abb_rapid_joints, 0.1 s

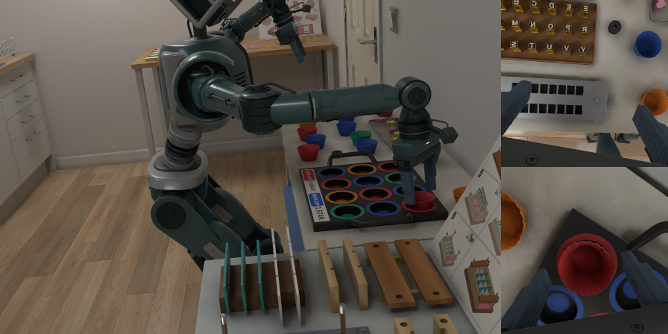R joints 93 69 -92 70 -93 87 -134, 494 -540 910, 7 -6 -100, -71 -70 -1, 76. L joints 124 83 -86 134 -76 97 -136, 336 299 1069, 37 -6 -93, -16 -99 1, 110. Torso joints 327. Base. Camera 174 -1610 1403, -3 94 -35, 100 -1 -10
T_ROB_R: MoveAbsJ [93.4,69.1,-92.2,70.1,-93.0,87.4,-133.7], vmax, fine, tool0;
T_ROB_R: g_MoveTo 76.4;
T_ROB_L: MoveAbsJ [123.7,82.8,-86.2,134.0,-75.7,97.1,-135.7], vmax, fine, tool0;
T_ROB_L: g_MoveTo 110.0;
Set_torso [327.1];
Set_base [0.0,0.0,0.0];

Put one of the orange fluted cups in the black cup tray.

T_ROB_R: MoveAbsJ [94.6,66.4,-91.5,67.2,-94.3,87.6,-134.8], vmax, fine, tool0;
T_ROB_R: g_MoveTo 107.9;
Set_base [-0.2,-0.3,0.0];
